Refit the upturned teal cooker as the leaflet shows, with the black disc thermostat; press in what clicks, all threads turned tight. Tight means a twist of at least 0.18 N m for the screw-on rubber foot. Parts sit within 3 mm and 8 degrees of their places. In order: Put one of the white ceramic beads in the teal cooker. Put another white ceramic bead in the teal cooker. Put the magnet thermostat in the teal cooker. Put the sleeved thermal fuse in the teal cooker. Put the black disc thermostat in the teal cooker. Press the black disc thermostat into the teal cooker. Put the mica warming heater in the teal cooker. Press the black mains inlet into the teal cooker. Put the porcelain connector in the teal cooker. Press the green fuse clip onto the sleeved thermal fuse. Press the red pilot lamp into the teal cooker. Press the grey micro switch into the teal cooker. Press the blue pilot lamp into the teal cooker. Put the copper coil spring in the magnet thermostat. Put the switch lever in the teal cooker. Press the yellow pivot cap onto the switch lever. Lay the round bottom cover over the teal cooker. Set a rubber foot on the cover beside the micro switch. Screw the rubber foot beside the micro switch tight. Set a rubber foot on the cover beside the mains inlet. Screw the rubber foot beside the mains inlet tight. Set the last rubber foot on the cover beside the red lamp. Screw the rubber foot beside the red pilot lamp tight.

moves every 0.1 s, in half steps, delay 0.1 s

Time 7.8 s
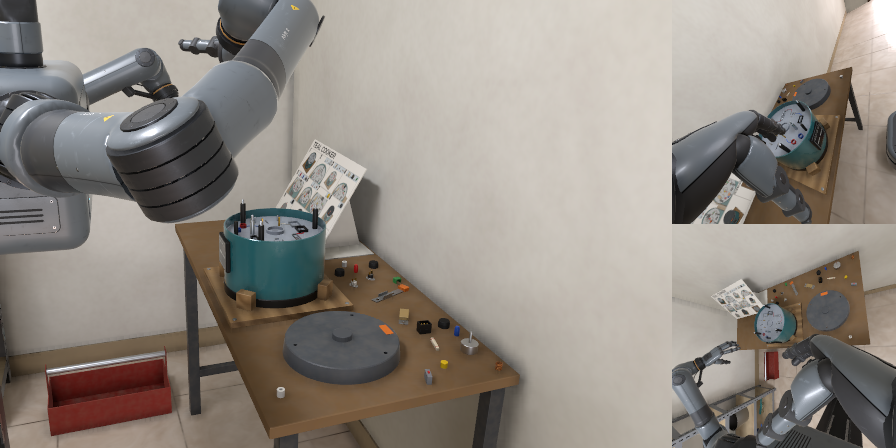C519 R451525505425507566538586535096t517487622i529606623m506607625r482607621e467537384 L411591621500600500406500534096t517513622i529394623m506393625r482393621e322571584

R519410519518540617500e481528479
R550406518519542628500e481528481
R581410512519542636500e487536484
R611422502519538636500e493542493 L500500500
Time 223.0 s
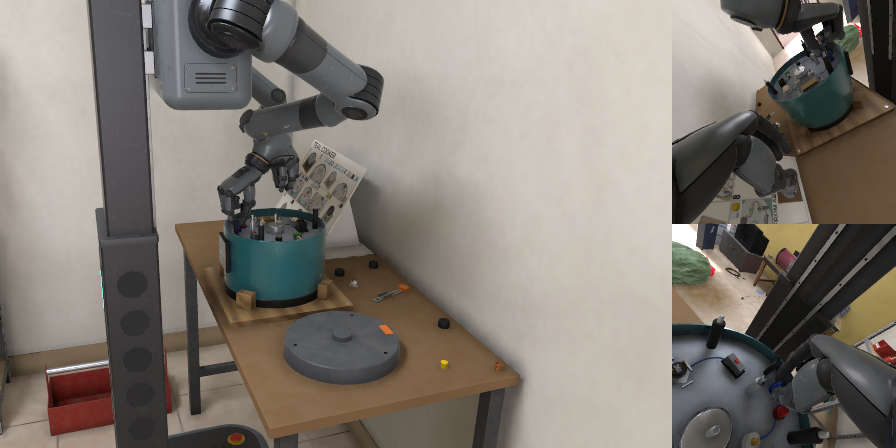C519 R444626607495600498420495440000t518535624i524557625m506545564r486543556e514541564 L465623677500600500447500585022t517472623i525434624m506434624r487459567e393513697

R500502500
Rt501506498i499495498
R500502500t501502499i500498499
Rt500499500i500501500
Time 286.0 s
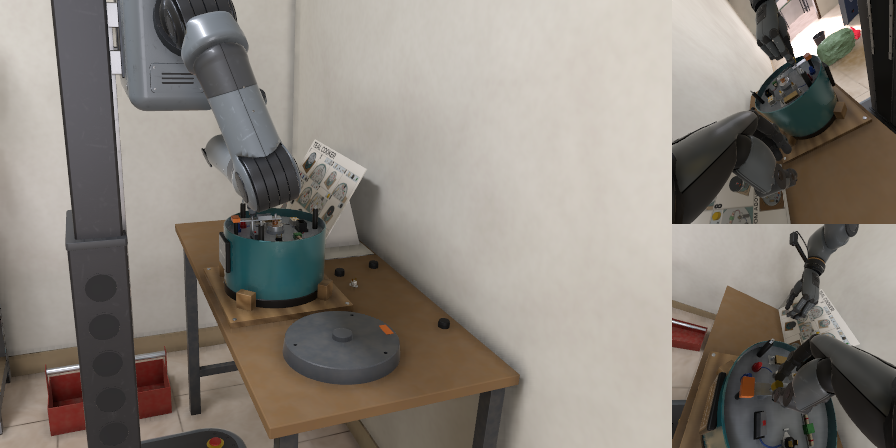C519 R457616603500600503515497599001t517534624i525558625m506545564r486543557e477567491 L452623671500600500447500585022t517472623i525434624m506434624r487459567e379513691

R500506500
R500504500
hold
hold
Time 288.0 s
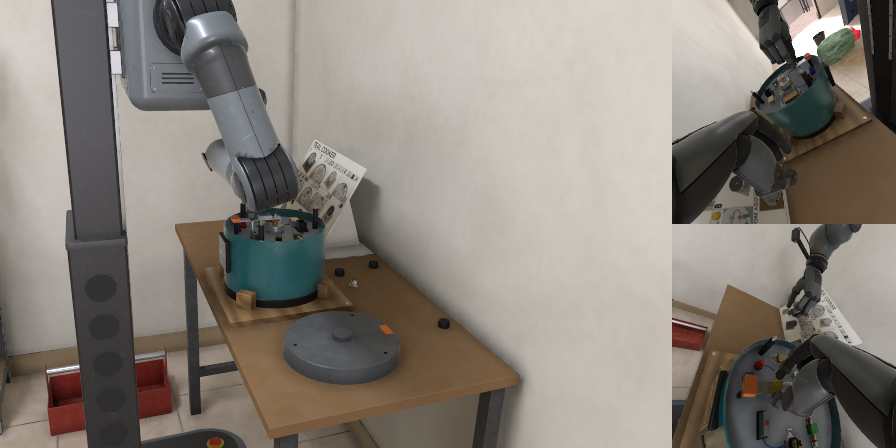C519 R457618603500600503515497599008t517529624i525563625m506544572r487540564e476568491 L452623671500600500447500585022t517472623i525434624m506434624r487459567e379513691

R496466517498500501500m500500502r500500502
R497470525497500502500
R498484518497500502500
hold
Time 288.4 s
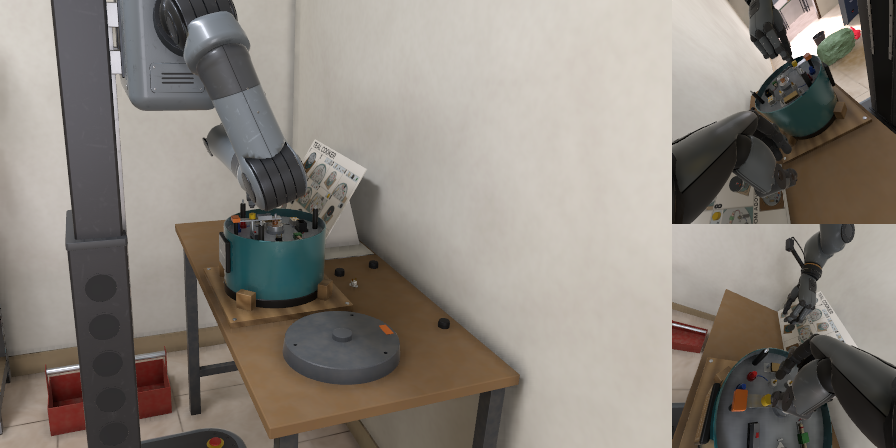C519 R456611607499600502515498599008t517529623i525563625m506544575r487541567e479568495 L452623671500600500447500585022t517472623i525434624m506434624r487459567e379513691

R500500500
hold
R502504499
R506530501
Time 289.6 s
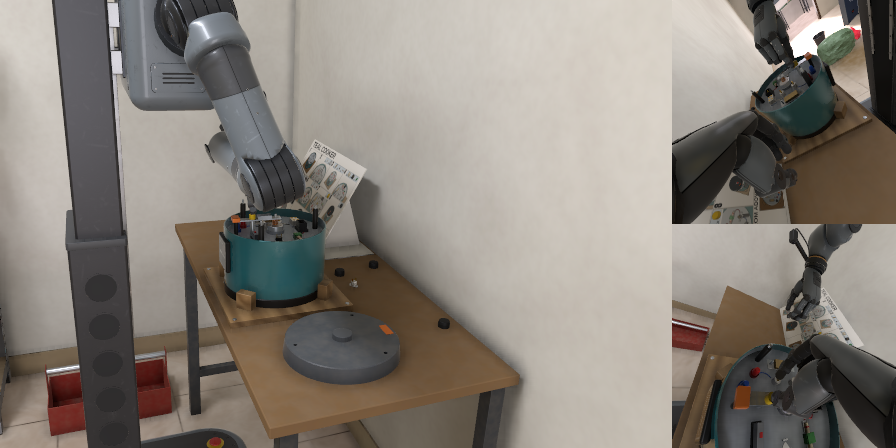C519 R457616606499600501515499599007t517530624i525563625m506544575r487541567e478568494 L452623672500600500447500585022t517472623i525434624m506434624r487459567e379513691

R499506479
R500512488
R502514499
R503512501
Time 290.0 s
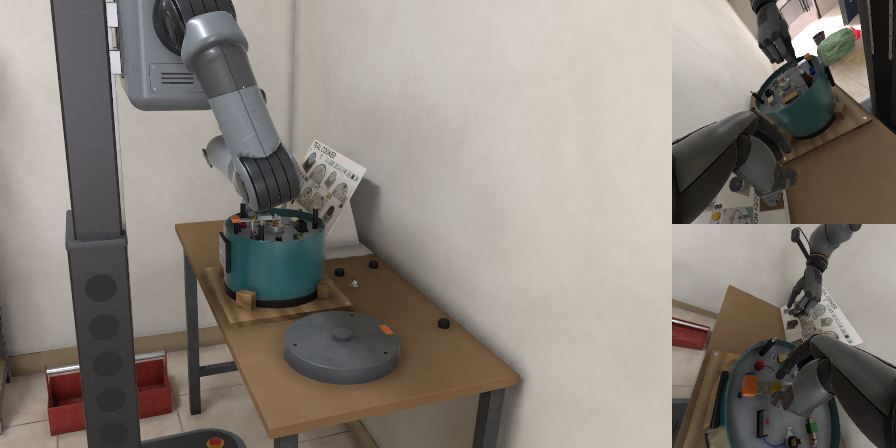C519 R456618603499600501515499599007t517530624i525563625m506544575r487541567e477568492 L452623671500600500447500585022t517472623i525434624m506434624r487459567e379513691

R500508500
hold
hold
R500500500t500503500i500497500
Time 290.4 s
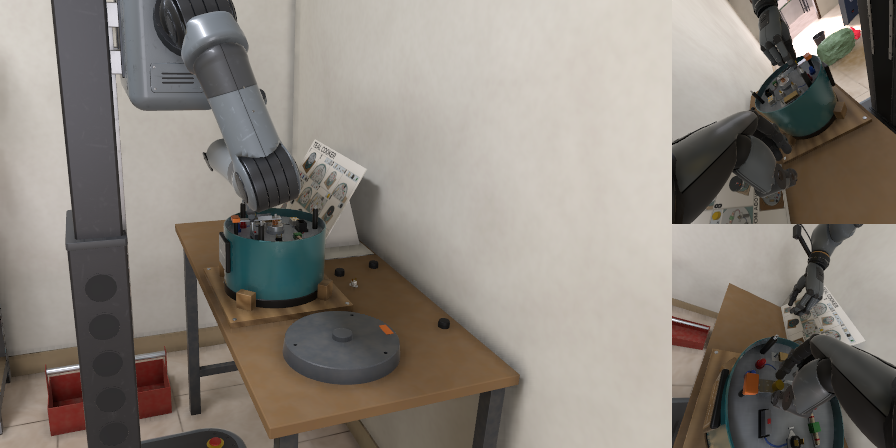C519 R456619603499600501515499599007t517530624i525563625m506544575r487541567e477568492 L452623671500600500447500585022t517472623i525434624m506434624r487459567e379513691

Rt500506500i499494500
hold
Rt500501500i500498500
Rt501505498i500495498m500500499r500500499
Rt501510496i499491496m500500497r500500497
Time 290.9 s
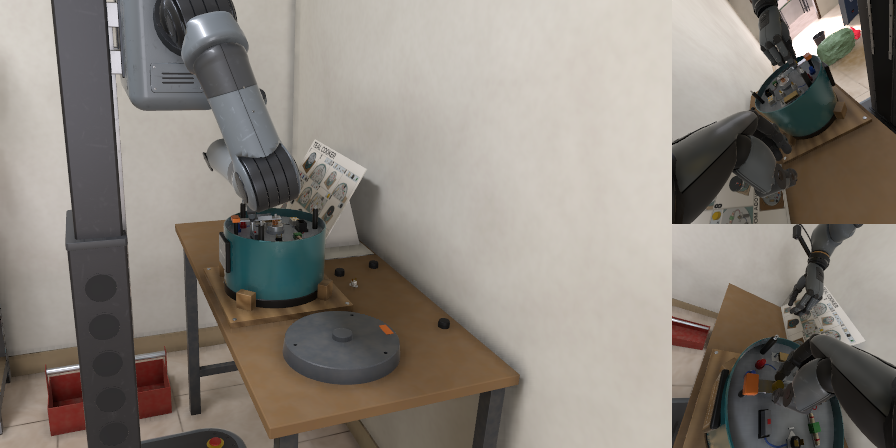C519 R456619603499600501515499599003t517533624i525560625m506544575r487541567e477568492 L452623671500600500447500585022t517472623i525434624m506434624r487459567e379513691

Rt501513496i499488495
R500496500m500500497r500500497
R500494500t502511497m500500497r500500497
Rm500500497r500500497
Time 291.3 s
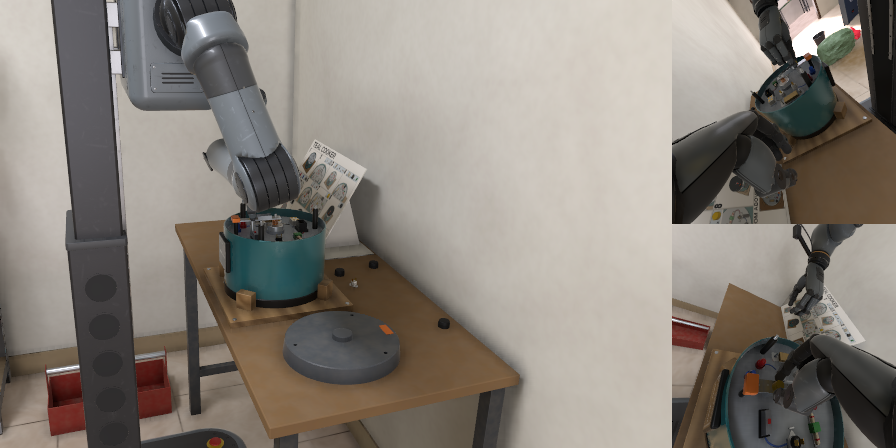C519 R456619603499600501515499599001t516534623i525559625m506544571r487541563e477568492 L452623671500600500447500585022t517472623i525434624m506434624r487459567e379513691

Rm500500497r500500497
hold
Rm500500497r500501497
Rt502508498i499491497m500500498r500500498
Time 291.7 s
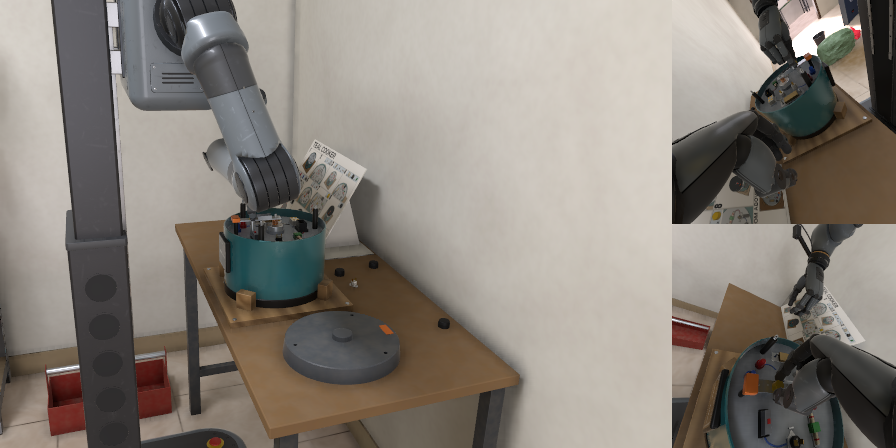C519 R456619603499600501515499599001t516534623i525559625m506544567r487541559e477568492 L452623671500600500447500585022t517472623i525434624m506434624r487459567e379513691

Rt501503499i500497499m500500501r500500501
Rt500499500i500501500
R500496500t500499500i500501500
Rt500499500i500502500
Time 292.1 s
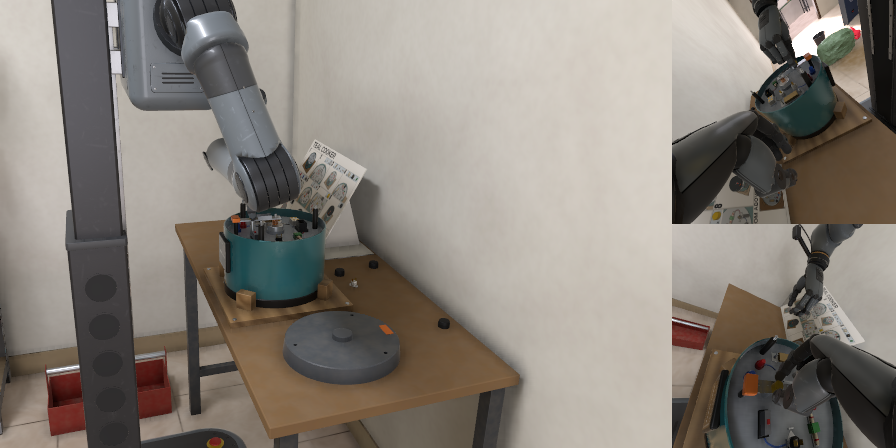C519 R456619603499600501515499599003t516532624i525560625m506544568r487541560e477568492 L452623671500600500447500585022t517472623i525434624m506434624r487459567e379513691

Rt500498500i500502500
Ri500502500
hold
R500498500m500500503r500499503
R499486498t501500500m500500505r500499505
R499472498m500500505r500500505e513494501
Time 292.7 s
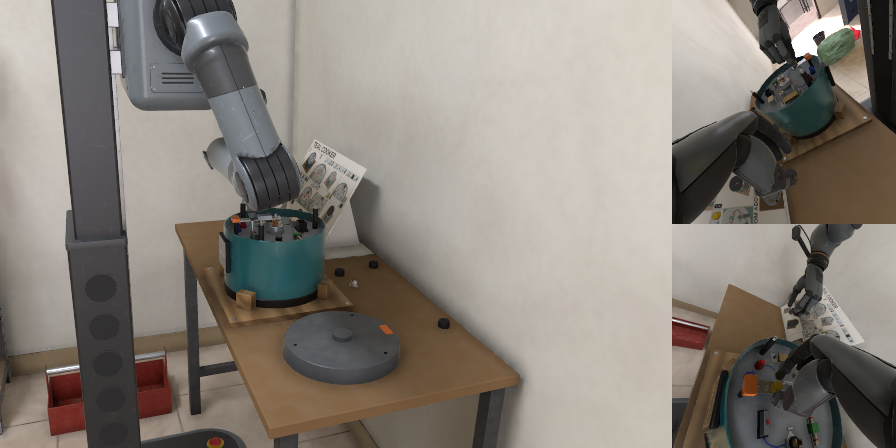C519 R456618603499600501515499599007t516530624i525563625m506544569r487541561e477568492 L452623671500600500447500585022t517472623i525434624m506434624r487459567e379513691

R502466499r500500503
R500466500m500500502r500500502
R500478500
hold
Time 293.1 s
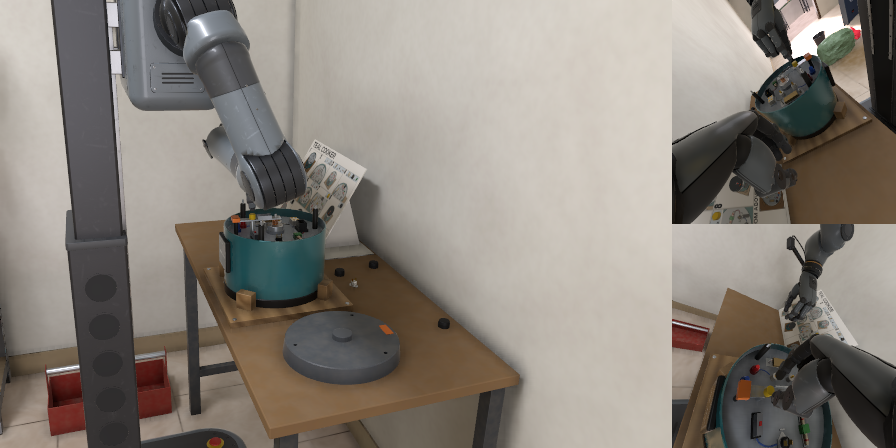C519 R456611603499600501515499599007t517530624i525563625m506544574r487540566e479567492 L452623671500600500447500585022t517472623i525434624m506434624r487459567e379513691

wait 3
Rt500499500i500501500
Rt500495501i501507502m500500505
Rt500482502i502521503m500505522
Rt500469500i503532500m500528542
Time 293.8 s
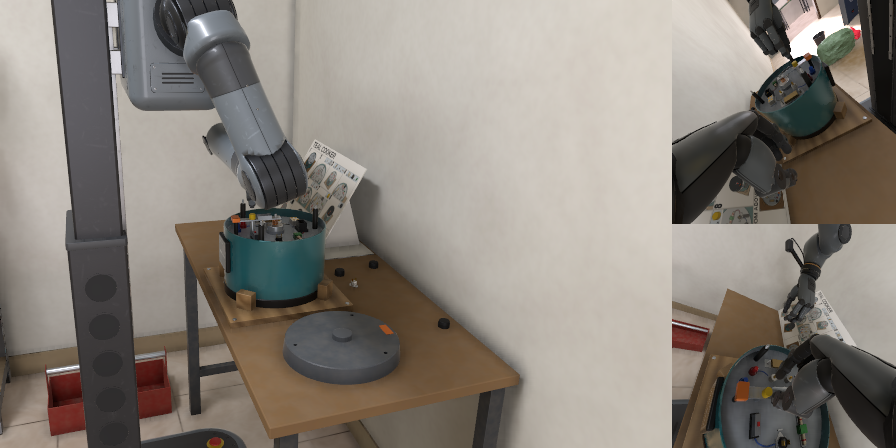C519 R456611603499600501515499599012t517527624i525568626m506543578r487540567e479566492 L452623671500600500447500585022t517472623i525434624m506434624r487459567e379513691

Rt500465497i503533496m500552542
Rt500474496i502522495m500554524
Ri501511497
Rm500516500
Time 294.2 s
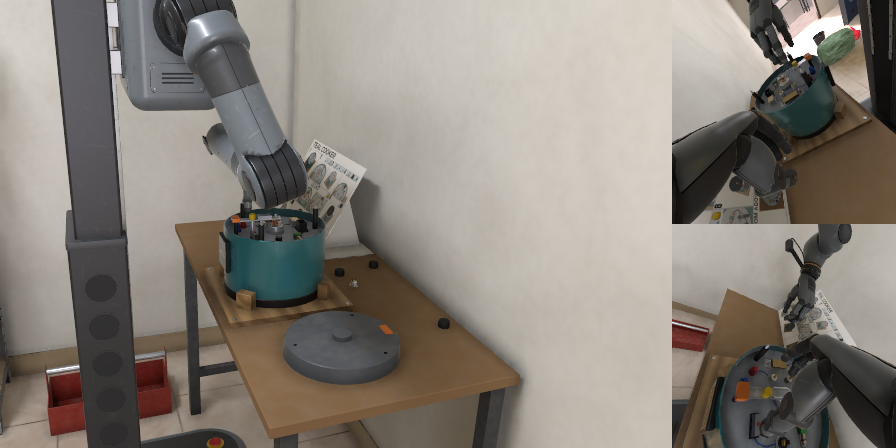C519 R456611603499600501515499599088t517492623i529602624m506591625r487540567e479566492 L452623671500600500447500585022t517472623i525434624m506434624r487459567e379513691

hold
Rm500503500
hold
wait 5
R519494500500506500500t500510502i499492502m500497500
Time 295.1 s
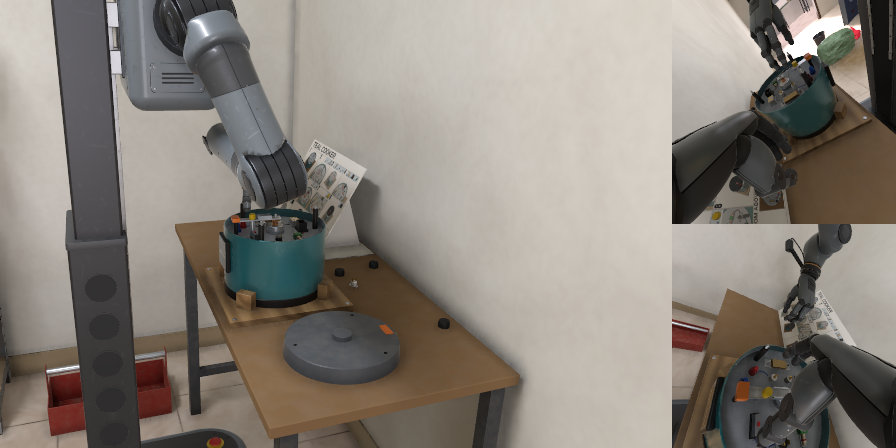C519 R456611603499600501515499599096t516487622i529606623m506607625r487540567e479566492 L452623671500600500447500585022t517472623i525434624m506434624r487459567e379513691

R543488501500514500500t500515502i499486502m500492500
R568490501500522500500t500517501i499485501m500488500
R587494501500528500500t500513500i499489500m500488500
R599502498500532500500t500512500i499489500m500488500
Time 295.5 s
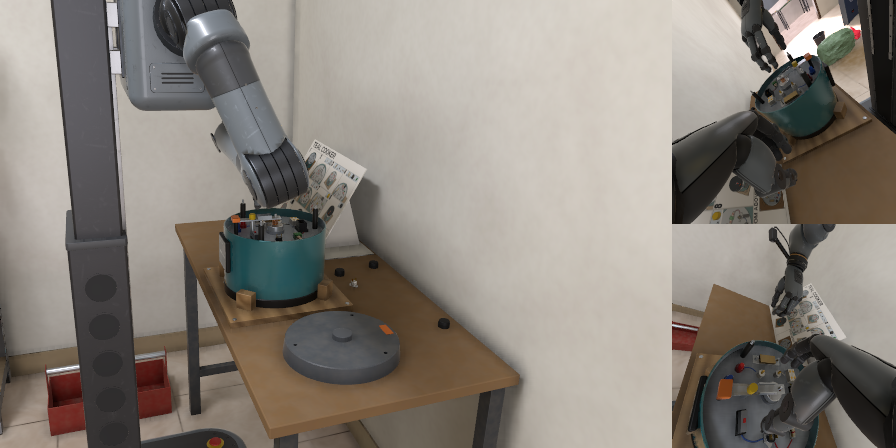C519 R468609603499600501528499596074t517504624i528591625m506597625r487540567e481565491 L452623671500600500447500585022t517472623i525434624m506434624r487459567e379513691

R602508491500534500500t500509500i499489500m500488500e509490492
R600514485500536500500t500507500i500496500m500488500e505490490
R591518479500536500500i500496500m500495500
R584524467499536498500i500497500m500495500
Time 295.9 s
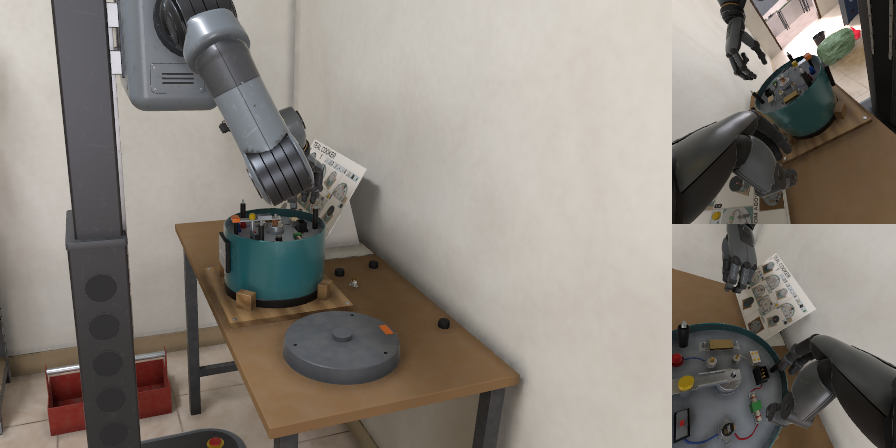C519 R490611600498600501552500586051t517514623i527581625m506582625r487540567e481563488 L452623671500600500447500585022t517472623i525434624m506434624r487459567e379513691

R575528458499536498500t500502500m500499500
R566530448502538499500t500501500m500498500
R554532436502538499500t500502500i500498500m500498500
R543538422499536498500t500499500i500500499e467492460
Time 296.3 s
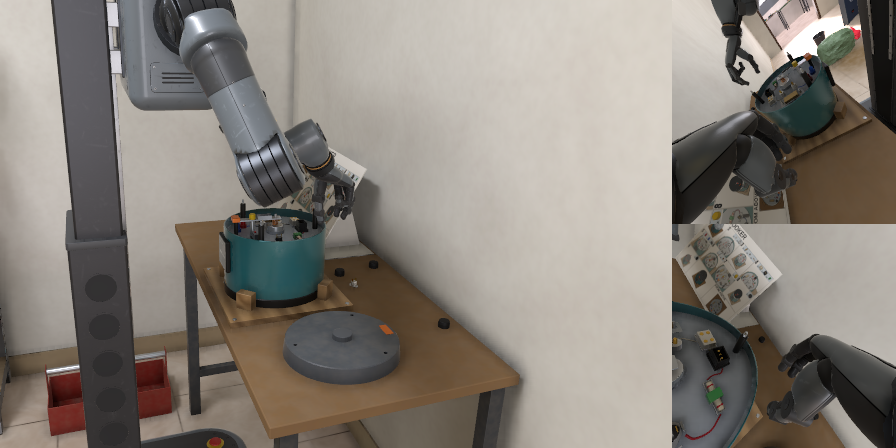C519 R506618590499600501574500568046t517516623i526578625m506579625r487540567e475563482 L452623671500600500447500585022t517472623i525434624m506434624r487459567e379513691

R534540416499536498500t500499500
R525542410500534500500i500501500
R514544408500532500500
R507548405499532498500
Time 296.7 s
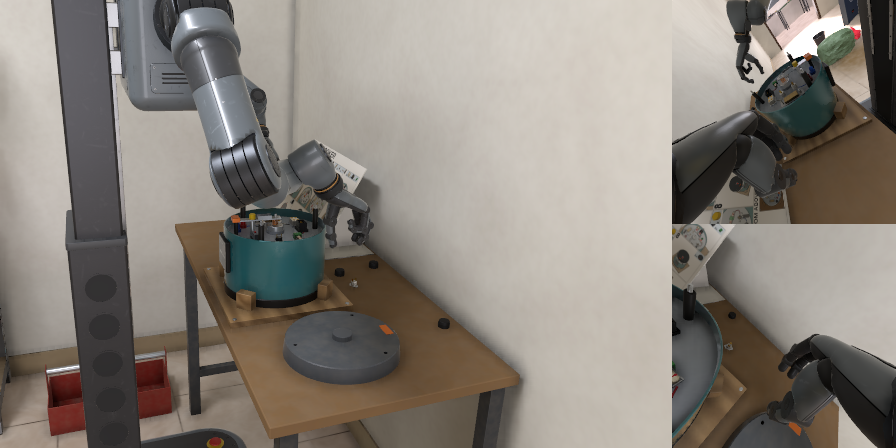C519 R512627570499600501589500546046t517515623i526578624m506578625r487540567e466560473 L452623671500600500447500585022t517472623i525434624m506434624r487459567e379513691

R501548406499530498500e456480464
R498550408500528500500e459480467
R497552411500524500500
R496556420498522501500
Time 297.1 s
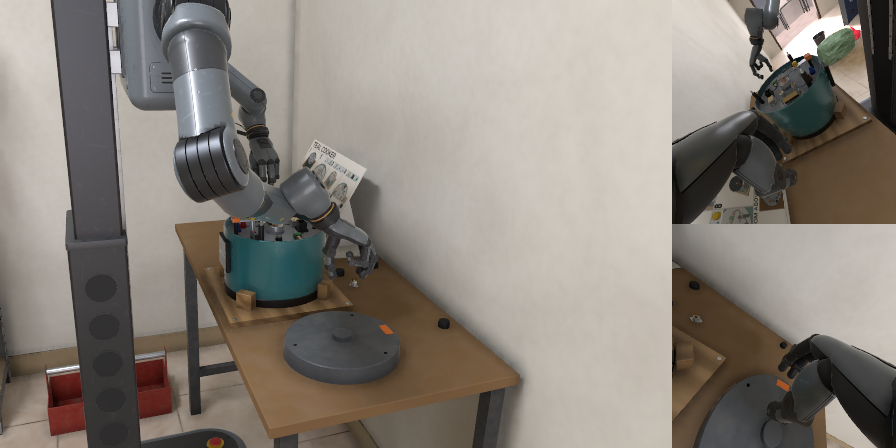C519 R512637550500600501597500525046t517515623i526578625m506578625r487540567e456556465 L452623671500600500447500585022t517472623i525434624m506434624r487459567e379513691

R495554434500520500500
R496548453500514500500
R498536471499508498500
R499520487
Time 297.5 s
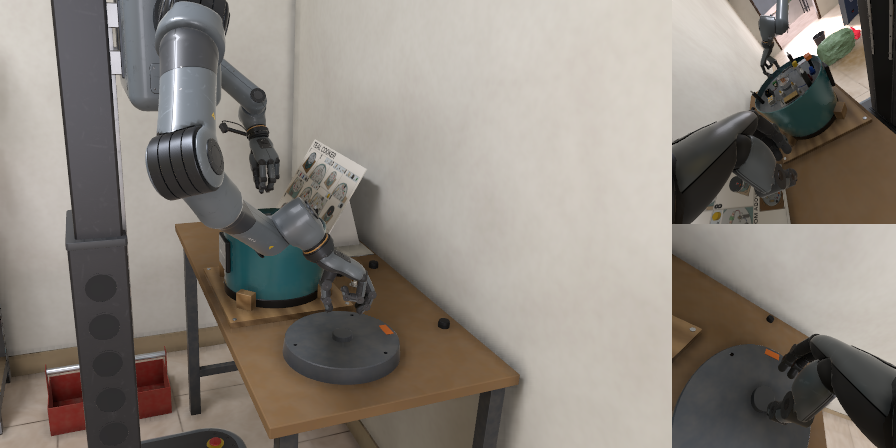C519 R511648536500600501599500512046t517515623i526578625m506578625r487540567e449557465 L452623671500600500447500585022t517472623i525434624m506434624r487459567e379513691

R501506497
hold
hold
R499512506
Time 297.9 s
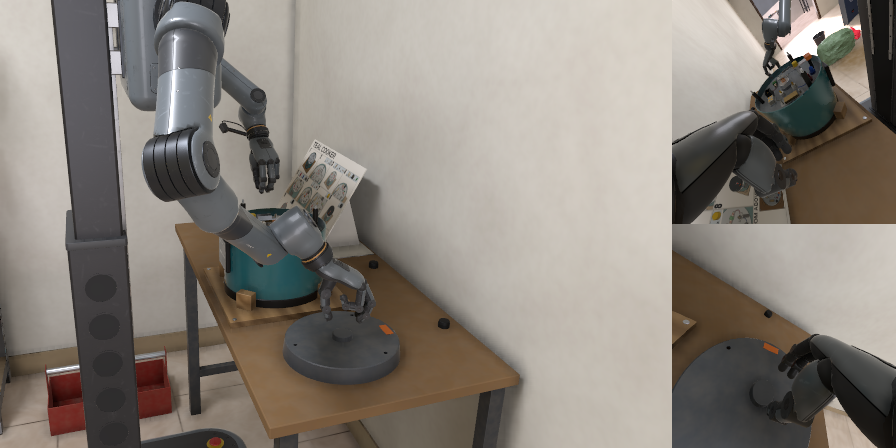C519 R511650535500600500599500512046t517515623i526578625m506578625r487540567e449557465 L452623671500600500447500585022t517472623i525434624m506434624r487459567e379513691

R499526510
R498534511e506518520
R499536510
R500532507
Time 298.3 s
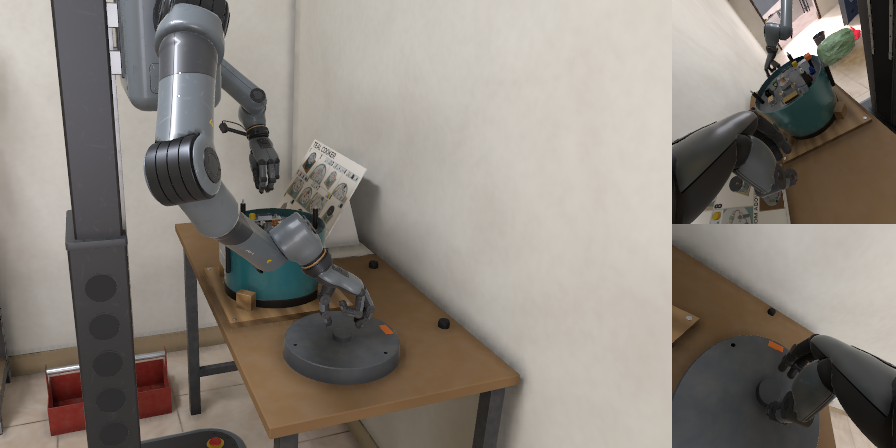C519 R511656537500600500599500512046t517515623i526578625m506578625r487540567e450561469 L452623671500600500447500585022t517472623i525434624m506434624r487459567e379513691

R499524503
R500516500
R500508500
R500504500
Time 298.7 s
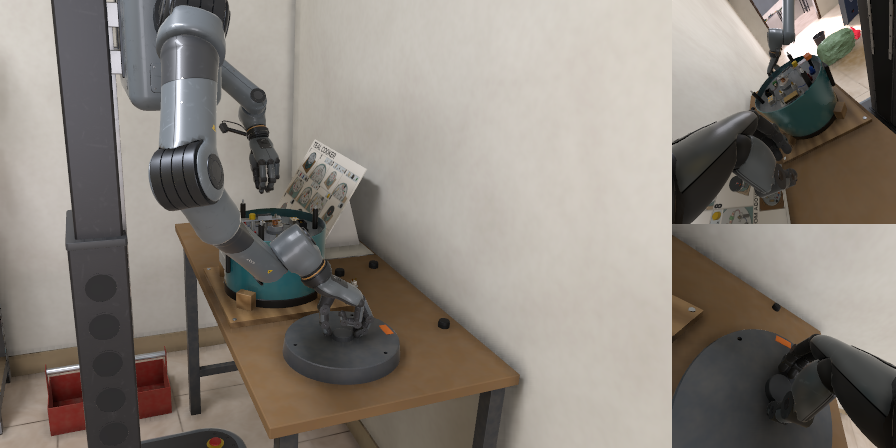C519 R511661538500600500599500512046t517515623i526578625m506578625r487540567e449563471 L452623671500600500447500585022t517472623i525434624m506434624r487459567e379513691

hold
hold
Rt500505500i500495500m500495500
hold
Rt500505500i500495500m500495500
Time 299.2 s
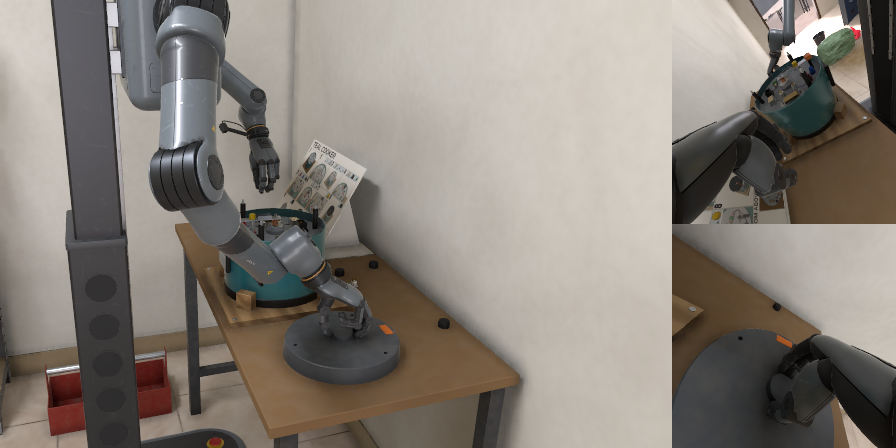C519 R511661538500600500599500512042t517517623i526575625m506575625r487540567e449563471 L452623671500600500447500585022t517472623i525434624m506434624r487459567e379513691

Rt500504500i500495500m500495500
Rt500504500i500495500m500499500
Rt501506500i500497500m500497499
Rt502521496i499491498m500490497r500500498
Rt503534489i499484495m500484494r500500497
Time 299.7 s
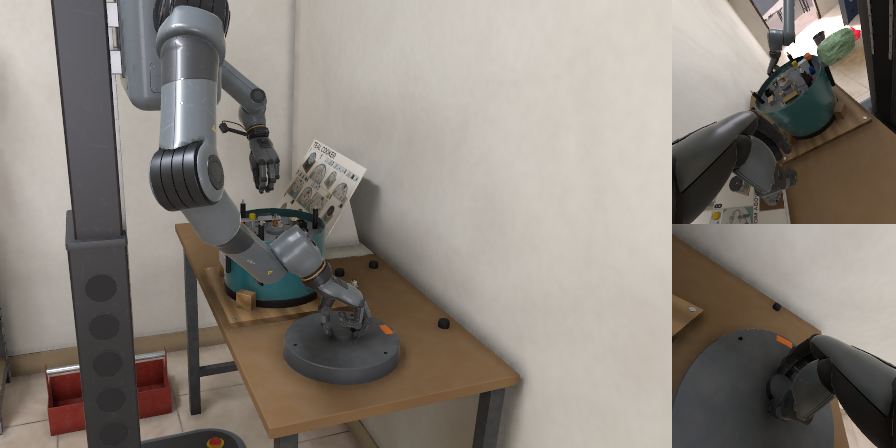C519 R511661538500600500599500512035t517520624i526571625m506572625r487540566e449563471 L452623671500600500447500585022t517472623i525434624m506434624r487459567e379513691

Rt504538486i499482494m500482492r500500497
Rt504538486i498480494m500479492r500500497
Rr500500497
Rr500500497
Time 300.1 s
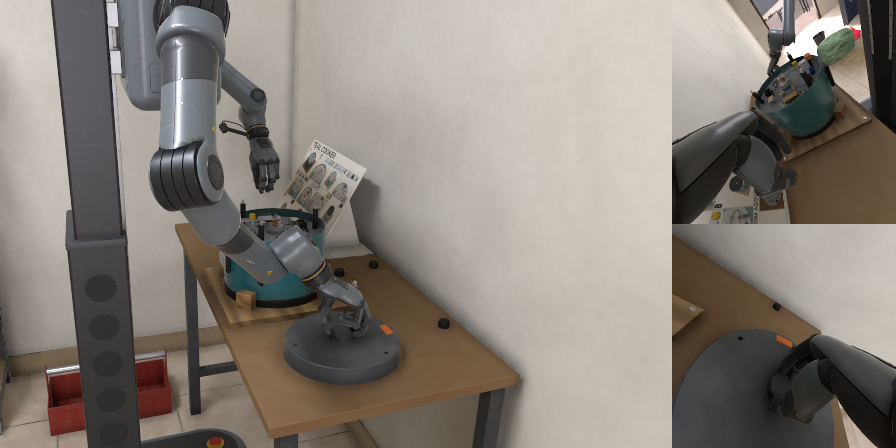C519 R511661538500600500599500511033t516522624i526570624m506571624r487540562e449563471 L452623671500600500447500585022t517472623i525434624m506434624r487459567e379513691

Rr500500497
R500488500
R500466500r500501498
R503438505500496500500t504532490i499483496m500482494r500501498
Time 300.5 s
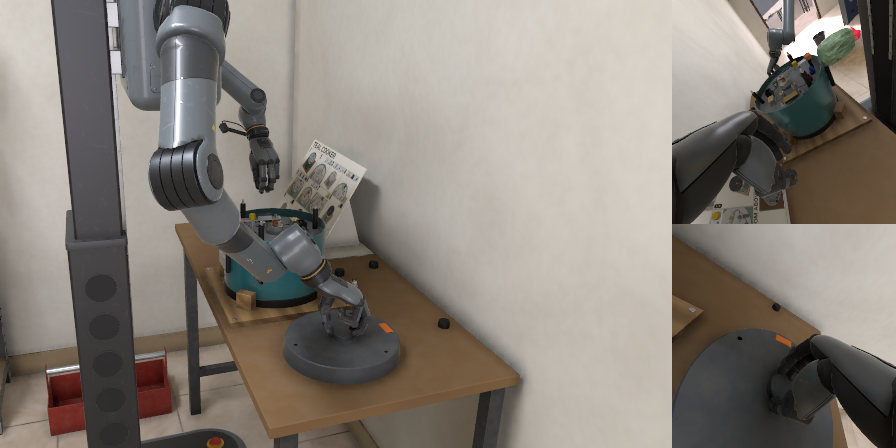C519 R511659538500600500599500511033t516522624i526570624m506571625r487540559e449563471 L452623671500600500447500585022t517472623i525434624m506434624r487459567e379513691

R506416513500488500500t503527492i499486497m500485495r500501498e523462466
R511412524500478500500t504531490i499484496m500483494r500501498e538456466
R517420534498470501500t504535488i499482495m500481493r500501499e549460476
R522430541498466501500t505538486i498480494m500479492r500501499e554464484
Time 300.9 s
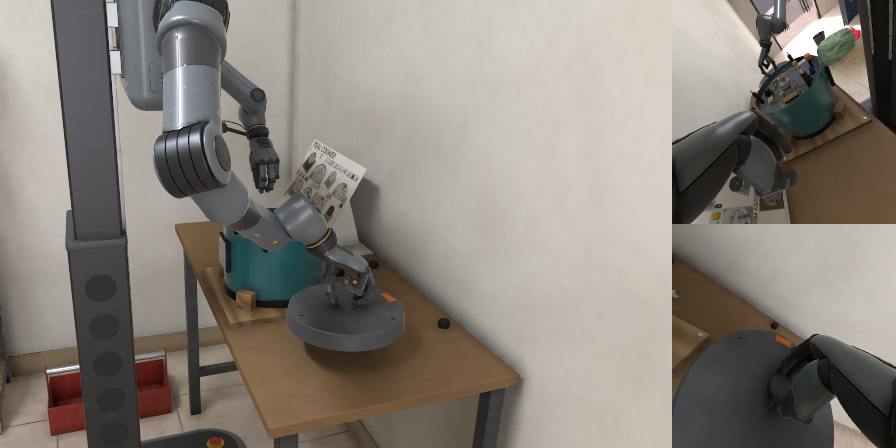C519 R513640543500600500596500527033t516522624i526570625m506571625r487542556e456553463 L452623671500600500447500585022t517472623i525434624m506434624r487459567e379513691

R520440542500464500500r500501500e556466490
R520446542500464500500e556466495
R517452541501464502500e557466499
R517454541500462500500e557466504
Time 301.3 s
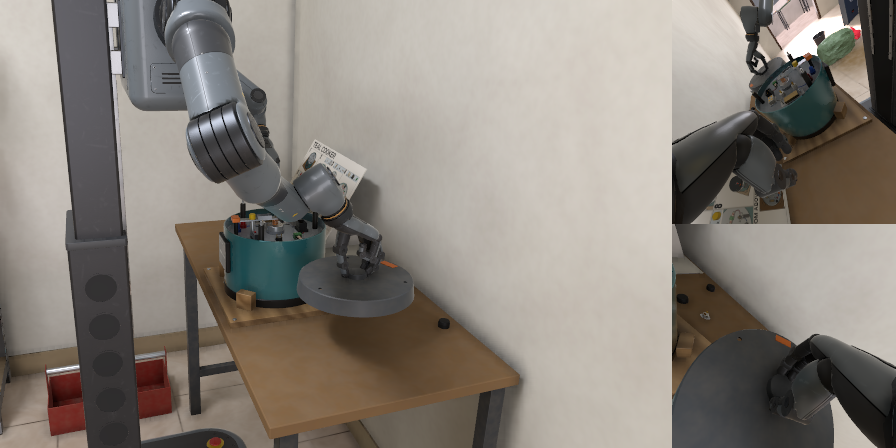C519 R517629551500600500587500549033t516522624i526570625m506571625r486543556e466548462 L452623671500600500447500585022t517472623i525434624m506434624r487459567e379513691

R517458541500464500500e557466506
R517460541500464500500
R513462539501464502500
R512464537501464502500
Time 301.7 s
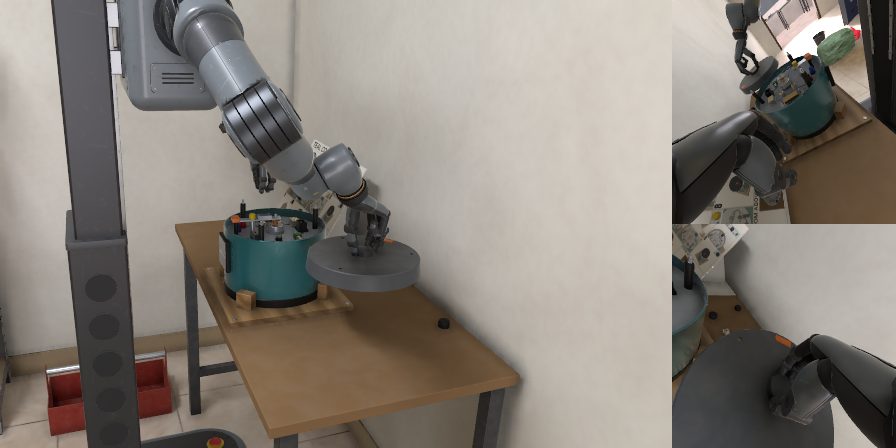C519 R521619562499600500567501574033t516522624i526570625m506571625r486543556e481538464 L452623671500600500447500585022t517472623i525434624m506434624r487459567e379513691

R510466537500464500500
R508468538502464499500
R507468536500464500500
R504470536500464500500
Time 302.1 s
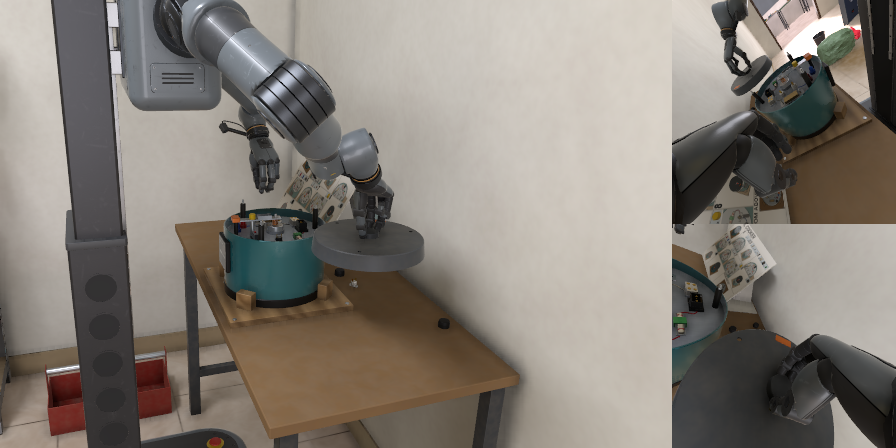C519 R523612570499600500544500590033t516522624i526570625m506571625r486543556e491531468 L452623671500600500447500585022t517472623i525434624m506434624r487459567e379513691

R501472535500464500500
R497474533500464500500
R496472531500464500500
R495474532500462500500
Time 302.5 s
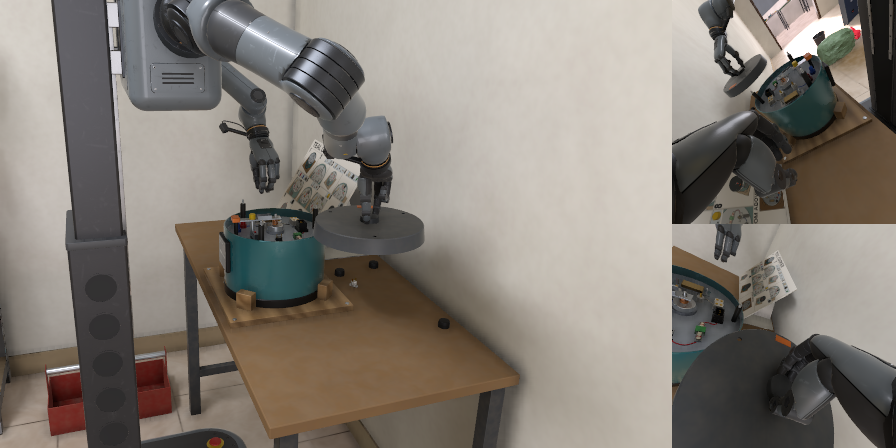C519 R523607577500600500521500598033t516522624i526570625m506571625r486543556e498526472 L452623671500600500447500585022t517472623i525434624m506434624r487459567e379513691

R490476533500462500500
R488478529501464502500
R485480529501464502500
R480480527500464500500e526478533
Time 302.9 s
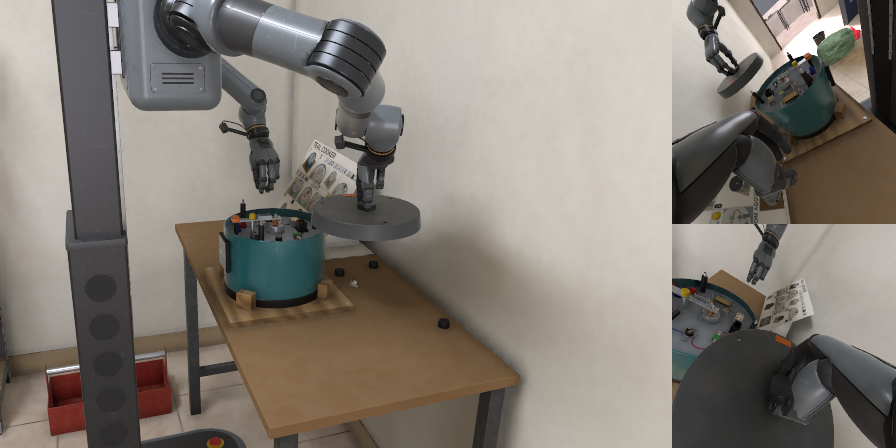C519 R521603584499600501492499600033t516522624i526570625m506571625r486543556e506519480 L452623671500600500447500585022t517472623i525434624m506434624r487459567e379513691

R479482526498464501500
R476484525500464500500
R473484525500462500500
R470484524500462500500
